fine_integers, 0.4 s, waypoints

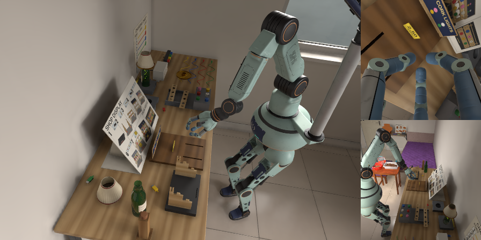R 478 53 147, 55 -30 -78, -6 -95 32, 19, tips 0 -18 147, 15 9 147, -15 9 147. Base. Camera 793 870 971, -22 -72 -66, -97 22 9
47759,5286,14731,26915,515,8262,1943,0,-1779,14698,1530,883,14669,-1518,907,14656,0,0,0

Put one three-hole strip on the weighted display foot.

45332,-11046,14206,26754,5641,5943,1971,0,-1773,14701,1542,938,14694,-1522,938,14672,-6,23,-1
